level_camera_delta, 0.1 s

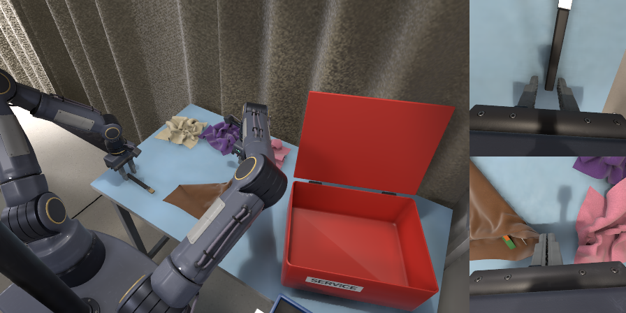R 26 771 728, -15 98 9, 54 0 84, 1. L -398 854 738, 4 100 -3, -53 -1 -85, 30. Base. Camera 868, 0 72 70, 100 0 0

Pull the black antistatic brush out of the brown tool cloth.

R500500500500500500499 L501497500500500500500 B500500500
